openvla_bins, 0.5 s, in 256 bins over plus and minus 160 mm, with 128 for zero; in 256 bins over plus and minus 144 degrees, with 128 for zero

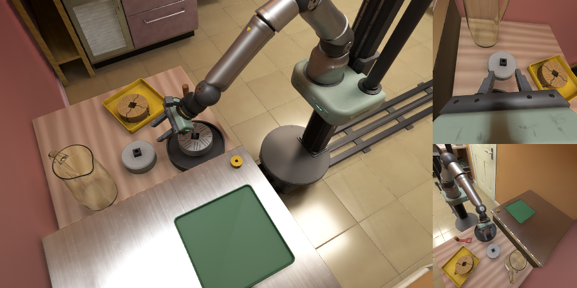R -190 -40 973, -74 49 47, -40 -87 28, 45. Base. Camera 944, 0 -54 -84

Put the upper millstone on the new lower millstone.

93 152 156 118 135 129 105 128 128 128
